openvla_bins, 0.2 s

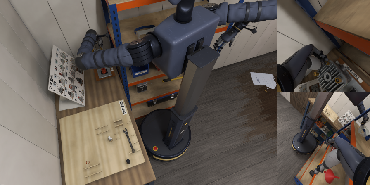R 608 -315 1254, 3 55 83, -88 41 -24, 96, tips 15 -12 123, 21 106 124, 4 106 125, -13 107 122, -28 104 102. L -299 -362 1384, 3 55 83, 8 83 -55, 0, tips 16 -57 116, 24 -51 125, 5 -42 118, -10 -41 60, -21 -40 55. Base. Camera 1135, -4 -55 -83

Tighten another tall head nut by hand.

128 128 128 128 128 128 255 128 128 128 128 128 128 128 128 128 128 128 128 128 128 128 128 128 128 128 128 128 73 127 134 128 128 125 128 128 124 128 128 128 128 128 128 128 128 128 128
